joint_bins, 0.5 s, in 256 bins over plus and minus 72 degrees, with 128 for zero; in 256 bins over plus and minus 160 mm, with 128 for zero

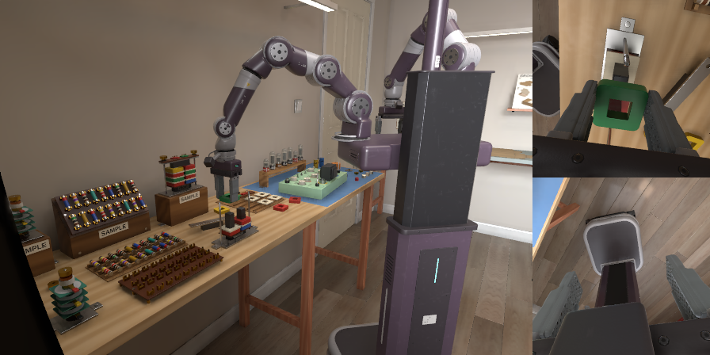R joints -17 2 24 120 0 35 17, 334 -101 303, 0 0 -100, 0 -100 0, 94. L joints 95 45 14 91 0 30 -140, 23 618 160, 0 -1 -100, 72 70 -1, 51. Torso joints 819. Base. Camera -1019 647 498, 96 -15 -26, -15 -99 0

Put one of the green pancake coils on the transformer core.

128 128 128 128 128 128 128 255 128 135 130 123 128 123 128 112 128 128 128 128
